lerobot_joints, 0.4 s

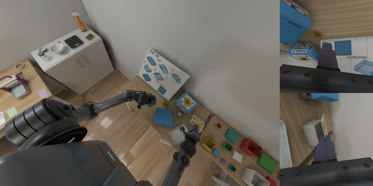R joints -12 1 -4 95 4 -18 91, 546 -228 90, 91 0 -42, 42 0 91, 0. L joints -1 21 -20 112 -38 -63 44, 465 133 127, 52 -21 -83, 40 91 2, 0. Torso joints 646. Base. Camera 202 42 856, 29 28 -92, 71 -71 0
{"right_j1.pos": -11.6, "right_j2.pos": 1.0, "right_j3.pos": -4.2, "right_j4.pos": 95.0, "right_j5.pos": 3.9, "right_j6.pos": -18.4, "right_j7.pos": 90.7, "right_grip.pos": 1, "left_j1.pos": -1.4, "left_j2.pos": 21.2, "left_j3.pos": -19.6, "left_j4.pos": 112.4, "left_j5.pos": -38.3, "left_j6.pos": -63.0, "left_j7.pos": 43.6, "left_grip.pos": 0, "t1.pos": 646.3, "forward.pos": 0.0, "left.pos": 0.0, "turn_left.pos": 0.0}

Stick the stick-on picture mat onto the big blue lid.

{"right_j1.pos": -21.2, "right_j2.pos": 2.2, "right_j3.pos": -7.6, "right_j4.pos": 110.0, "right_j5.pos": 2.8, "right_j6.pos": -23.7, "right_j7.pos": 89.3, "right_grip.pos": 0, "left_j1.pos": 2.5, "left_j2.pos": 17.3, "left_j3.pos": -23.7, "left_j4.pos": 112.3, "left_j5.pos": -37.1, "left_j6.pos": -68.7, "left_j7.pos": 43.8, "left_grip.pos": 0, "t1.pos": 646.8, "forward.pos": 0.0, "left.pos": 0.2, "turn_left.pos": 0.0}
